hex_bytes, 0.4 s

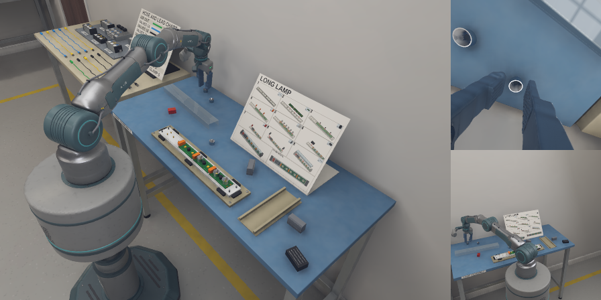R -113 807 1508, -2 99 12, -77 -9 63, 32. Base. Camera 853, 1 64 77, 100 -1 0

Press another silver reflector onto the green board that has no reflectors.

7AF8308428047F8851A40800800800
